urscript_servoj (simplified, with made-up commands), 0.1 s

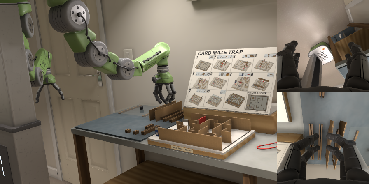R joints -2 29 21 55 131 134 37, 614 -179 111, -2 0 -100, -8 100 1, 18, tips 18 -17 146, 18 17 146, -18 17 147, -18 -17 146. L joints 46 -24 70 66 120 147 -139, 341 467 137, 0 0 -100, 83 -55 0, 126, tips 18 74 147, 18 -74 147, -18 -74 147, -18 74 147. Torso joints 784. Base. Camera -624 -1189 462, 71 68 -18, 68 -73 -10
right: servoj([-0.0307, 0.5023, 0.3605, 0.9653, 2.2798, 2.3403, 0.6523])
right: rq_move(219)
right: set_thumb([0.018, -0.017, 0.146])
right: set_index([0.018, 0.017, 0.146])
right: set_middle([-0.018, 0.017, 0.147])
right: set_ring([-0.018, -0.017, 0.146])
left: servoj([0.8040, -0.4216, 1.2269, 1.1577, 2.0999, 2.5705, -2.4310])
left: rq_move(0)
left: set_thumb([0.018, 0.074, 0.147])
left: set_index([0.018, -0.074, 0.147])
left: set_middle([-0.018, -0.074, 0.147])
left: set_ring([-0.018, 0.074, 0.147])
set_torso([0.784])
set_base([0.000, 0.000, 0.0000])

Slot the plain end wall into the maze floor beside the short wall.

right: servoj([-0.0760, 0.6065, 0.2350, 0.9126, 2.3844, 2.1832, 0.8691])
left: servoj([0.8049, -0.4245, 1.2296, 1.1587, 2.0994, 2.5724, -2.4330])
set_base([0.000, 0.000, -0.0002])
